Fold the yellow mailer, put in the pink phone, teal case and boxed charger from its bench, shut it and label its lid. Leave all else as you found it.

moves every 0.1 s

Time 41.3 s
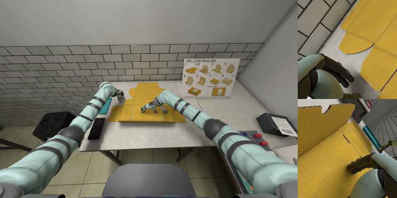C548 R504653353498600509400498505081t513492603i518589604m503589605e573601294 L450647378499600493483493402021t513478604i518444605m503443605e422605288 E500546

R502510498 L501515499
L502513499
L504507500
L506503500
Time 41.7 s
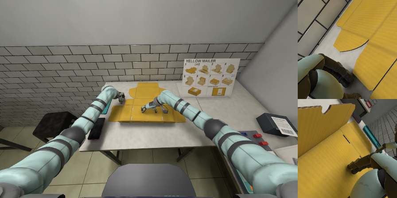C548 R504653353499600509400498506081t513492603i518589604m503589605e573601294 L451652377499600493483493402021t513478604i518444605m503443605e424605288 E500546

Rm502499501 L507500500
L505499500
hold
hold
Rm502500501
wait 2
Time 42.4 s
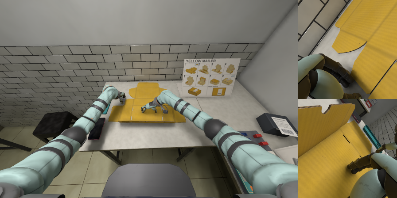C548 R504653353499600509400498506081t513492603i518589604m504589605e573601294 L452652377499600493483493402021t513478604i517444605m503443605e425606288 E500546

L502499500500500498500i501499500
L501499499503499492500
L500499498508497486500i502499500
L500498497511495481500
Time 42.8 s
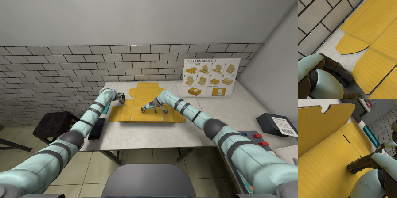C548 R504653353499600509400498506081t513492603i518589604m504589605e573601294 L452652377514599501486503401021t513478604i517444605m503443605e423608285 E500546

L500498497511493478500i502499501
L501499497510492478500
L502500497509491479500
Rm501501501 L503499497509490481500
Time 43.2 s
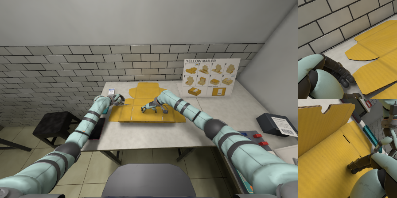C548 R504653353499600509400498506081t513492603i518589604m504589605e573601294 L452652377543589518503519402021t513478604i518444605m503443605e420614275 E500546

L504499497509488485500i502498500
L504499500503489490500
L505498505494492494500
L506496511487496498500i501498501
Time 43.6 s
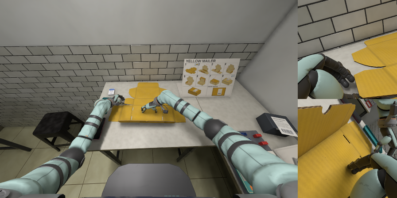C548 R504653353499600510400498506081t513492603i518589604m503589605e573601295 L453651378550583524520516403022t512478604i519444605m503443605e424618271 E500546

L507494516482501501500i500498501
L509490515491503507500
L511485511507505515500t502499500
Rm502501500 L513483507516508518500i499500500
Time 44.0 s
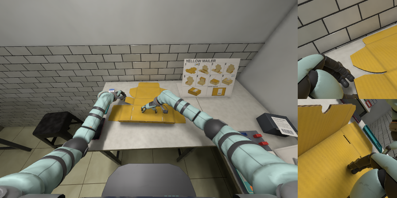C548 R504653353499600509400498506081t515492603i518589604m503590605e572601294 L456647382538590519512516402023t511478604i519443606m503443605e426613280 E500546

L513485505518512517500t503498501
L514489504515517515500
L514492503511521514500
Rt502502500m503501501 L514493502508524513500
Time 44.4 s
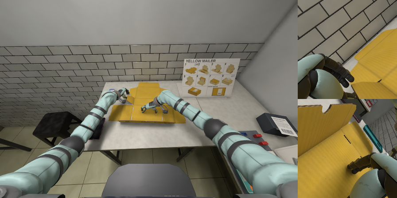C548 R504653353499600509400499506081t515492603i518589604m503590605e572601294 L462643384524592530479535409022t513477605i518443606m503443605e423612281 E500546

L513495500507525513500
L512497499505526512500
Rm502501502 L511499498503526511500t502499499
L509500497502527511500
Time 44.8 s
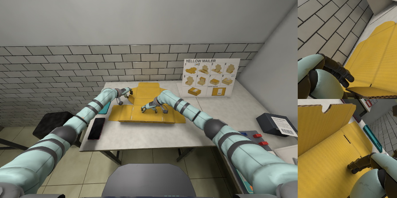C548 R504653353499600509400498506081t515492602i518589604m503590605e573601294 L466642384518594529440534428021t514477605i518443606m503443605e416602288 E500546

L509500497501527511500t501500499
L510500497501527511500
Rt501502501 L510500496501527511500
L508500497501520508500
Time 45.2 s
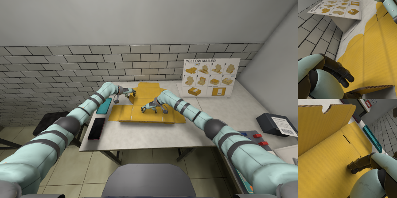C548 R504653353498600509400498506081t515492602i518589604m503590606e573601294 L470642382513596524412523458022t514478604i518443606m503443605e420596295 E500546

R501510498 L504499499501509504500t500499500
Rt501503500 L501499500
hold
Rm503501500
L500500500500501500500t499500500i500504500m500503500
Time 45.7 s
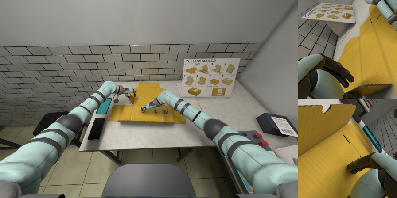C548 R504653353498600509400498506081t515492602i518589604m503590606e573601294 L471642382512596525410521462022t513478604i518443606m503443605e422595297 E500546

L501500499501507504500i500507500m500506500
Rt500502501 L502501498502513508500
L502501497502515510500i500507500m500506500
Rm502500501 L503501497502516510500i500507500m500506500
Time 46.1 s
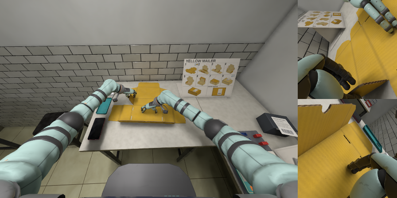C548 R504653353499600509400498506081t515492602i518589604m504590605e573601294 L471643381507596526403512478017t512479605i518450606m503449606e424592299 E500546

Rm502500501 L503501497502516510500i500507500m500506500
L502501497502515510500i500506499m500506500
L501500499501509506500t501496499m500501499
Lt501492499i500505498m500501499
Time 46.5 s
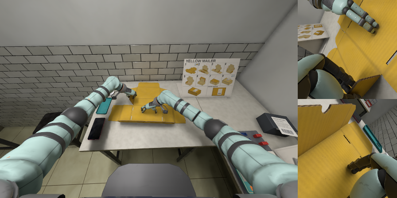C548 R504653353499600509400498506081t515492603i518589604m504590605e572601294 L472644380500596528400500498009t512478604i518458605m503456606e429589302 E500546

Rt499503500 L501499500t501487497i499507497m500502498
L501499500500500500500t501485496i499508496m500503498
hold
Lt502489497i499508497m500503499
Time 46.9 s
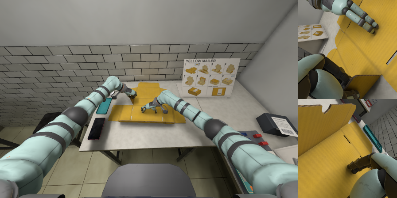C548 R504653353499600509400498506081t515492602i518589604m503590605e573601294 L472644380500596528400500499000t513472603i517460604m503458603e429589302 E500546

hold
Lt501489497i499510496m500503500
L499500500t501488496i500511495
Lt501486496
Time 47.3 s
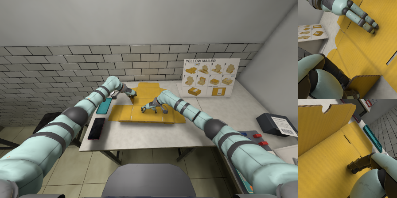C548 R504653353499600509400498506081t514492602i518589604m503590605e572601294 L472644380500596528400500499000t512472604i515462604m503460604e429589302 E500546

hold
Rm502499501
Rt499503501
hold
Rt498503501m502498502 L500499499503500500500
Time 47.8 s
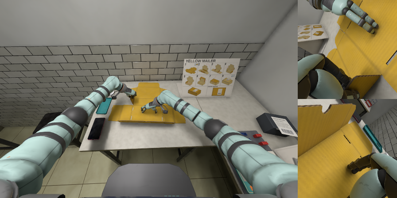C548 R504653353499600509400498506081t514492602i518589604m503590605e572601294 L472644380500596528400500499000t512472604i517461604m503460604e429589302 E500546

L501497496510501500500
Rt498503500 L501496493516502500500
L501495490517502500500
L501494489517501500500i499509496m501503499
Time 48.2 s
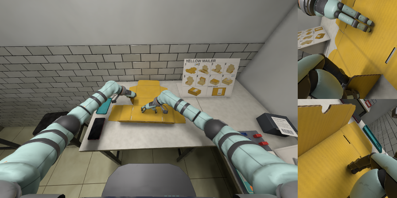C548 R504653353498600509400498506081t514492602i518589604m503590605e573601294 L472642378500589546400500501000t512472604i517461604m503460604e419596295 E500546

L500494487517500500500
Rm502499501 L500494484515499500500
L501495480511497500500
L502496479505495500500
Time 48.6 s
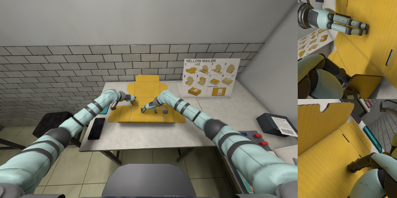C548 R504653352498600509400498506081t514492602i518589604m506591605e573601294 L472640372499576565400500498000t513473605i521462604m504461604e411603284 E500546

Rm499497501 L503498478497493499500
Rt497503500 L504501479491491499500
L504504482487491499500t504485495i496507497
L503506485484492498500
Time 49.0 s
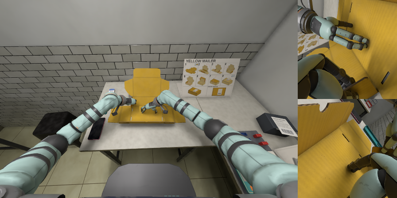C548 R504653352499600509400498506081t514493602i518589604m506591605e573601294 L473641363493582557401501486000t510473604i520463604m504461604e409606280 E500546

Rt497502501m498496502 L503509489483494498500
Rm497495502 L502513493482496497500t507485495m500503498e508499508
L501517496481497497500
Rm497495502 L501519499482498498500
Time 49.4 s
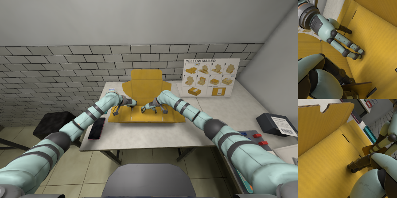C548 R503653353499600509400498506081t513492602i518589604m505591605e573601295 L474645359493594534402501479000t511473604i520464603m504461603e412605284 E500546

L501519502485499499500
Rm497495501 L501517504487500499500
L501517504487500499500
L501515503490500500500
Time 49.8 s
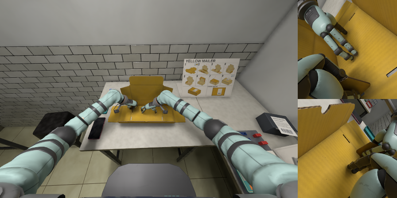C548 R503653353499600509400498505081t512492603i518589604m504591605e573601295 L474651359495599515402498479000t513474605i520464603m504462603e417603289 E500546

L501510503494500500500
Rt500503500m498495502
Rm498494502
hold
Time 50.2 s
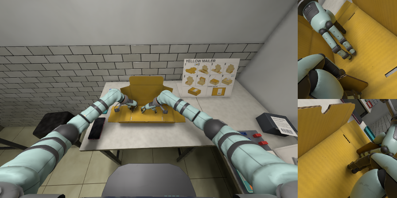C548 R503653353499600509400498505081t512493602i518589604m504591605e572601295 L474652359495599510402497479000t513474605i519465603m504462603e418602290 E500546

Lt505483494m500501499
Rm498493502
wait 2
Rt501502500m498492502
hold
Rt500505503i500498501
R510499503497506502500t500515503i500493501m499490500 L499506501501499496500
R519488503494512504500t500519502i500489501m500487500 L497506499502499491500
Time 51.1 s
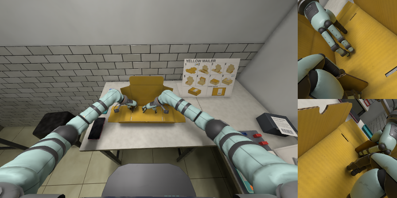C548 R506652352498600506401497511070t512501605i518584605m503583606e574601294 L475652358499599512403502478000t514474604i520464603m504461603e418602289 E500546

R530483503494513506500t500512500i500488500m501490499 L496507498502499488500t500484495i497504498m500501500
R540485502496512505500t500508499i500489500m501488500 L496508496502498487500
R547491502498510503500t500508500i500489500m500488500 L495508496503498487500
R551496503499508502500t500503500i500488500m500488500 L494509497503498488500i498507497
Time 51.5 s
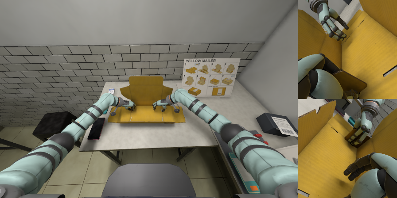C548 R524647353492600502404492528043t513514605i518569605m504569605e588601289 L473652357517597516405521476000t512471603i518462604m504459605e414607282 E500546

R553499503500507501500t500503500i500496500m500495500 L496509497502499492500
R554499503500506501500t500502500i500495500m500495500
R553499504500506501500t501510498i500493499m500497499
R551499506500507500500t500499500i500499500m500499500 L499509499499500499500
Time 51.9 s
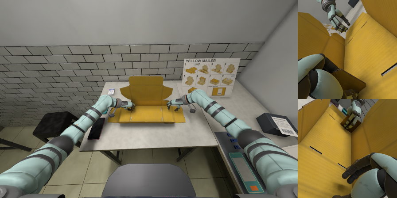C548 R547646355491599504408490537030t513519604i518561605m504563605e601599281 L472652357522596518406526475000t511470603i517461605m504457605e413608280 E500546

R537499514500505500500t500505499i500496499m500498499
R519499524500503500500t500497501i500501501m500500501
R505500532
R497500534i500501500
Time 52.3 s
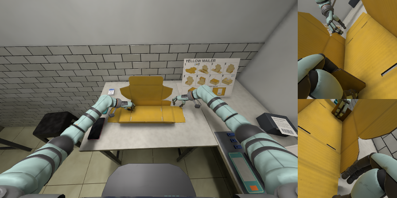C548 R555647366490599504409489541033t513517605i518562606m504563605e599597286 L472652357522596517407526475000t511470603i517461605m504457605e413608280 E500546

R484500521t500499500
R472500503
R474500486501498499500
R481500474502496500500
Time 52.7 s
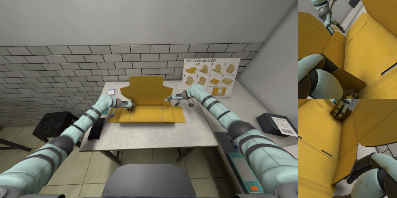C548 R546647365491599505409490539033t513516605i517561605m504563606e594597289 L472652357522596517407526475000t511469603i517461605m504457605e413608279 E500546

R481500470504498499500i500501500
R476500471506501497500
R469500476508506496500
R465500483509510496500
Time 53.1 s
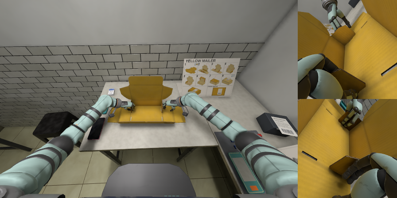C548 R535647354497599515410490543033t513516604i517562605m503562606e599602280 L472652357522596517407526475000t511470603i517461605m504457605e413608280 E500546

R462500494510511496500
R462499505509510495500
R474499507506507496500
Rm500501499
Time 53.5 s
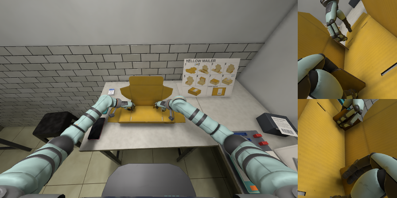C548 R523647355505596526416490553033t513516604i518562605m504562606e591608280 L472652357522596517407526475000t511469603i517460605m504457605e414608280 E500546

hold
R502499500
R512493494499498501500
R524484486497496502500e527492489
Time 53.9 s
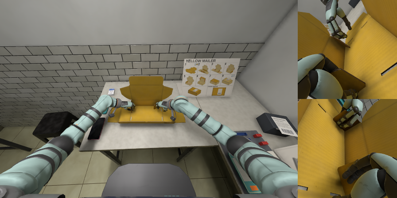C548 R526645353503597525415489552034t513516604i518562605m504562605e593607279 L472652357522596517407526475000t511469603i517460605m504457605e414608280 E500546

R530475480497494502500m500500501
R531469477498492500500
R528471473500491499500
R523476468502490499500
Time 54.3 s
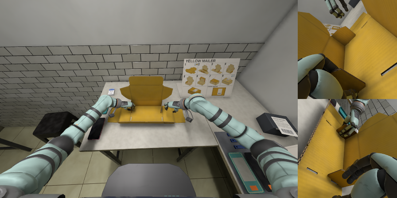C548 R539633342500597525410489541034t513516604i518562605m504563606e609600273 L472652357522596517407526475000t511469603i517460605m504457605e413608280 E500546

R518486460504489498500
R515497453506489497500
R513502450508488496500e524495457
R512502451508488496500e521493456
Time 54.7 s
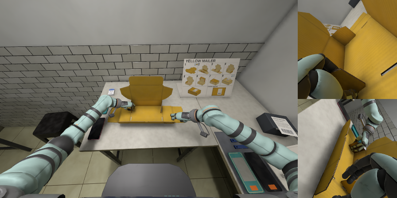C548 R545632322499594535404490524034t513516604i518562605m504563606e621596257 L472652357522596517407526475000t511469603i517460605m504457605e413609280 E500546

R508501466505492498500
R502500487501497499500
R499500499
hold
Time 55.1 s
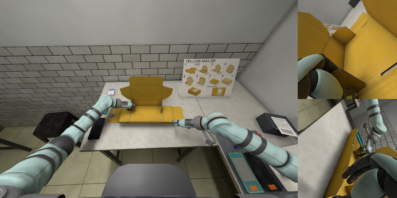C548 R546632316499593538402491520034t513516604i518562605m504563606e624594250 L472652357522596517407526475000t511469603i517460605m504457605e414609280 E500546

hold
hold
hold
R499500502
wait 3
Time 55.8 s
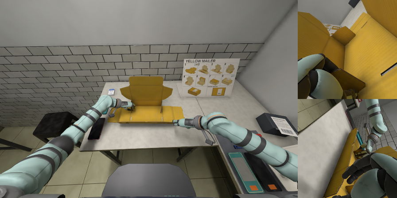C548 R546633316499593538402491520034t513516604i518562605m504563606e624594250 L472652357522596517407526475000t511469603i517460605m504457605e414609280 E500546

R498519500503497499500
R498539500506495498500
R498545499507495498500
R498541501506495498500
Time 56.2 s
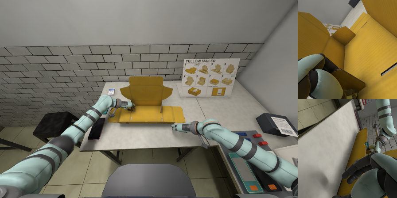C548 R546646316499590544401492513034t513516604i518562605m504563606e621600246 L472652357522596517407526475000t511469603i517460605m504457605e414609280 E500546

R499527512504496499500
R500511522503497500500
R503500525503496500500e499497518
R504495525503495501500
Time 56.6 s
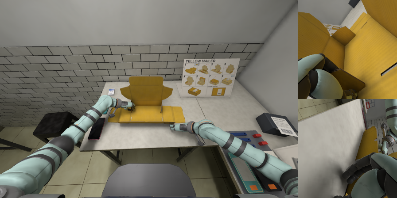C548 R546653324496587549401492507033t511517604i518562605m504563606e619602251 L472652358522596518407526475000t511469603i517460605m504457605e414609280 E500546

R500490526501493503500
R496486526498493504500
R493487520493498504500
R490489513489503504500
